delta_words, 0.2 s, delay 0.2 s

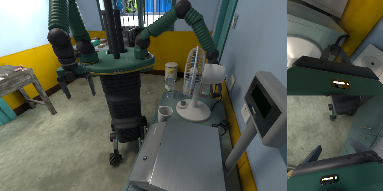R -330 353 539, 0 100 0, 99 0 16, 110. L 453 514 709, 20 94 -28, 95 -26 -18, 35. Base. Camera 583, -3 57 82, 100 5 0

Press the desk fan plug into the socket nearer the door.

R right 0 tipaway 0 L right 21 up 13 away 14 tipnear 15 ccw 29 tipright 3 close 35 B500500500
